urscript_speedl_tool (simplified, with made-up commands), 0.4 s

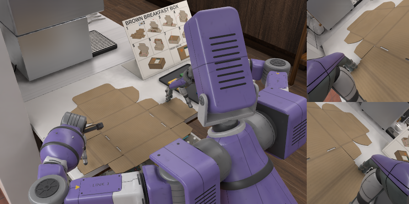R 98 899 1181, 11 99 -7, -80 13 58, 96, tips 15 -12 123, 21 106 124, 5 106 125, -13 107 122. L -281 899 881, 5 99 -12, 40 -13 -91, 96, tips 15 12 123, 21 -106 124, 4 -106 125, -13 -107 122. Base. Camera 1783, -1 60 80, 100 2 0

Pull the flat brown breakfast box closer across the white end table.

right: speedl(in_tool([0.015, -0.056, 0.010, 0.00, -0.01, 0.02]), a=5)
right: rq_move(0)
right: set_thumb([0.000, 0.000, 0.000])
right: set_index([0.000, 0.000, 0.000])
right: set_middle([0.000, 0.000, 0.000])
right: set_ring([0.000, 0.000, 0.000])
left: speedl(in_tool([0.015, 0.055, 0.008, 0.00, 0.00, 0.00]), a=5)
left: rq_move(0)
left: set_thumb([0.000, 0.000, 0.000])
left: set_index([0.000, 0.000, 0.000])
left: set_middle([0.000, 0.000, 0.000])
left: set_ring([0.000, 0.000, 0.000])
set_base([0.000, 0.000, 0.000])
